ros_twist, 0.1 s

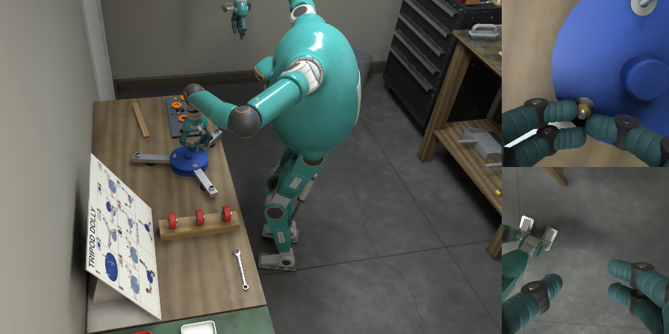R 307 -310 210, 0 0 -100, 47 -88 0, 40, tips 0 -29 145, 12 28 146, -12 28 146. L 373 315 39, 0 0 -100, 85 53 0, 2, tips 0 9 129, 12 -14 131, -12 -6 130. Base. Camera 46 1694 1187, 6 -75 -66, -99 -13 5

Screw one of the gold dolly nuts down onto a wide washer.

right_twist: {linear: {x: 0.000, y: 0.000, z: 0.000}, angular: {x: 0.00, y: 0.00, z: 0.00}}
right_gripper: {position: 0.039}
right_thumb: {thumb_x: 0.000, thumb_y: 0.000, thumb_z: 0.000}
right_index: {index_x: 0.000, index_y: 0.000, index_z: 0.000}
right_middle: {middle_x: 0.000, middle_y: 0.000, middle_z: 0.000}
left_twist: {linear: {x: -0.014, y: -0.005, z: 0.000}, angular: {x: -0.01, y: 0.00, z: -2.09}}
left_gripper: {position: 0.000}
left_thumb: {thumb_x: 0.000, thumb_y: 0.000, thumb_z: 0.000}
left_index: {index_x: 0.000, index_y: 0.000, index_z: 0.000}
left_middle: {middle_x: 0.000, middle_y: 0.000, middle_z: 0.000}
cmd_vel: {linear: {x: 0.000, y: 0.000}, angular: {z: 0.00}}
